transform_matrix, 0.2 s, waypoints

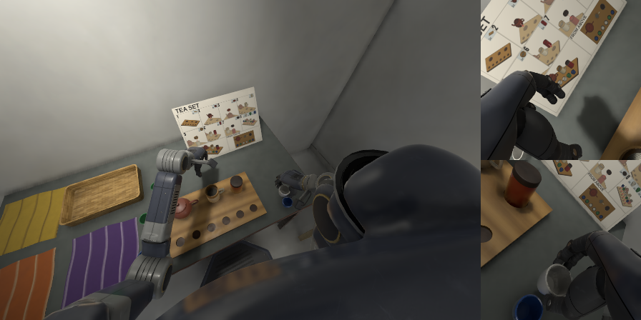R 265 -315 102, -1 0 -100, 98 22 -1, 38, tips 16 18 124, 24 71 126, 6 71 126, -10 43 56, -22 42 51. L 489 -33 157, 0 0 -100, -87 50 0, 69, tips 15 -5 125, 24 -89 125, 6 -89 125, -10 -40 66, -22 -39 60. Base. Head -25 56. Camera 95 -30 739, 50 -23 -83, -42 -91 0
right matrix: -0.218 0.976 -0.006 0.265 0.976 0.218 0.000 -0.315 0.002 -0.006 -1.000 0.102; gripper: 0.038; thumb: 0.016 0.018 0.124; index: 0.024 0.071 0.126; middle: 0.006 0.071 0.126; ring: -0.010 0.043 0.056; little: -0.022 0.042 0.051
left matrix: -0.497 -0.868 0.004 0.489 -0.868 0.497 0.000 -0.033 -0.002 -0.004 -1.000 0.157; gripper: 0.069; thumb: 0.015 -0.005 0.125; index: 0.024 -0.089 0.125; middle: 0.006 -0.089 0.125; ring: -0.010 -0.040 0.066; little: -0.022 -0.039 0.060
base: 0.000 0.000 0.000
head: -0.435 0.981

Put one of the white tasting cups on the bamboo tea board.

right matrix: -0.265 0.964 0.002 0.268 0.964 0.265 0.004 -0.218 0.003 0.003 -1.000 0.101; gripper: 0.023; thumb: 0.017 0.030 0.122; index: 0.023 0.066 0.125; middle: 0.006 0.065 0.124
left matrix: -0.491 -0.871 0.007 0.549 -0.871 0.491 0.000 0.036 -0.004 -0.006 -1.000 0.153; gripper: 0.070; thumb: 0.015 -0.004 0.125; little: -0.021 -0.039 0.060
